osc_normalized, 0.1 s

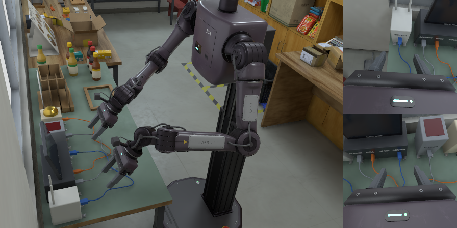R 591 -10 147, 64 0 -77, 1 -100 1, 69. L 588 266 147, 64 0 -77, 0 -100 0, 70. Base. Camera 757 1118 1032, -34 -75 -57, -93 36 9

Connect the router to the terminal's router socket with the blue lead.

done
